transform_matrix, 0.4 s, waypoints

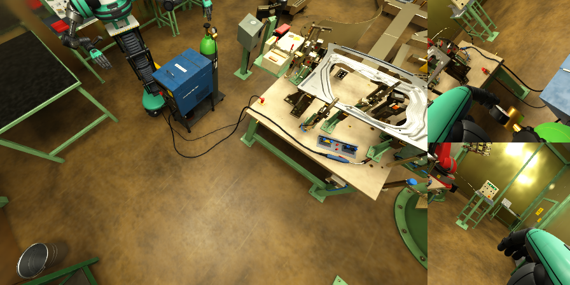R 523 -259 1186, 48 10 -87, 85 18 49, 86, tips 15 -4 124, 21 97 125, 4 97 125, -12 98 121, -28 98 106. L 373 698 1169, 0 1 -100, -100 9 0, 96, tips 15 10 124, 23 -104 125, 6 -105 125, -10 -41 66, -21 -39 60. Base. Camera 1811 -107 1976, -37 19 -91, 54 84 -4
right matrix: -0.211 0.849 0.484 0.523 0.978 0.184 0.103 -0.259 -0.001 0.495 -0.869 1.186; gripper: 0.086; thumb: 0.015 -0.004 0.124; index: 0.021 0.097 0.125; middle: 0.004 0.097 0.125; ring: -0.012 0.098 0.121; little: -0.028 0.098 0.106
left matrix: -0.093 -0.996 0.002 0.373 -0.996 0.093 0.007 0.698 -0.007 -0.002 -1.000 1.169; gripper: 0.096; thumb: 0.015 0.010 0.124; index: 0.023 -0.104 0.125; middle: 0.006 -0.105 0.125; ring: -0.010 -0.041 0.066; little: -0.021 -0.039 0.060
base: 0.000 0.000 0.000

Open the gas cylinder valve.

left matrix: -0.094 -0.996 0.002 0.369 -0.996 0.094 0.006 0.699 -0.007 -0.001 -1.000 1.132; gripper: 0.081; thumb: 0.015 -0.001 0.124; index: 0.023 -0.096 0.126; middle: 0.006 -0.097 0.125; ring: -0.010 -0.041 0.065; little: -0.022 -0.039 0.060
